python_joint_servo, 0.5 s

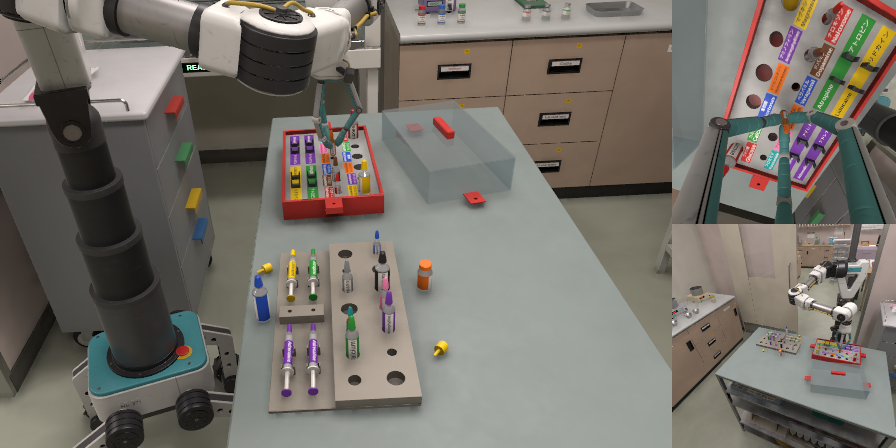R joints 74 41 -82 95 -103 88 77, 502 -123 75, -1 0 -100, -92 38 1, 6, tips 0 -9 199, 10 6 199, -7 4 199. Torso joints 462. Base. Camera 151 -1183 629, 26 78 -57, 94 -34 -4
arm.servo_j([1.284, 0.708, -1.436, 1.665, -1.790, 1.543, 1.338])
arm.gripper.move(0.006)
arm.move_thumb(0.000, -0.009, 0.199)
arm.move_index(0.010, 0.006, 0.199)
arm.move_middle(-0.007, 0.004, 0.199)
torso.move(0.462)
base.move(0.000, 0.000, 0.000)

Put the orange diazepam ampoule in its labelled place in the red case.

arm.servo_j([1.271, 0.669, -1.451, 1.605, -1.790, 1.553, 1.320])
arm.gripper.move(0.000)
arm.move_thumb(0.000, 0.002, 0.195)
arm.move_index(-0.005, -0.004, 0.193)
arm.move_middle(0.009, -0.004, 0.192)
